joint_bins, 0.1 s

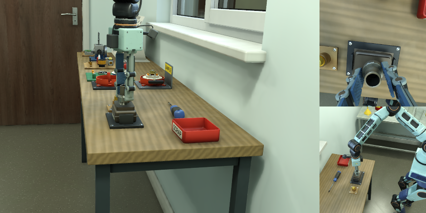R joints 9 58 55 96 -56 57 -148, 494 248 891, 0 0 -100, 57 -82 0, 39. Torso joints 396. Base. Camera 587 -805 1139, 1 96 -26, 100 0 4

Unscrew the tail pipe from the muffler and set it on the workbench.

130 124 131 127 132 132 125 49 128 128 128 128
